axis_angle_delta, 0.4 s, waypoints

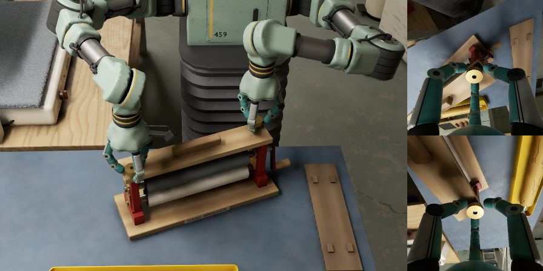R 584 -259 197, -1 0 -100, 79 -61 0, 37, tips 0 -26 147, 23 13 147, -23 13 146. L 422 33 197, 0 -1 -100, -16 99 0, 37, tips 0 26 147, 23 -13 147, -23 -14 146. Base. Camera 1491 -125 1148, -73 2 -68, 2 100 1

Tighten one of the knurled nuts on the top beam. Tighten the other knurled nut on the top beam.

right position: 0.0 0.0 0.0; rotation: 0.01 -0.01 1.00 25.6; gripper: 2.8; thumb: 0.0 0.4 0.0; index: -0.5 -0.3 0.0; middle: 0.1 0.0 0.0
left position: 0.0 -0.1 0.0; rotation: 0.00 0.00 1.00 25.7; gripper: 2.7; thumb: 0.0 -0.7 0.0; index: -0.5 0.4 0.0; middle: 0.2 0.2 0.0
base: 0.0 0.0 0.0
